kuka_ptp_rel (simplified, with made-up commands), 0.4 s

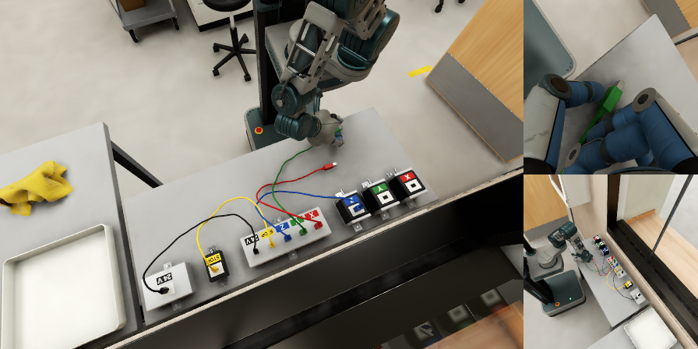R joints -29 89 36 127 -19 59 -63, 326 7 23, -20 67 -72, 96 28 0, 24, tips 0 -23 158, -17 0 122, 0 20 157, 23 0 93. Torso joints 517. Base. Camera 692 -316 717, -38 7 -92, 27 96 -4

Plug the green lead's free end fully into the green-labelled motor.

PTP_REL {A1 -0.17, A2 -0.01, A3 0.95, A4 0.12, A5 0.35, A6 -1.07, A7 -0.34}
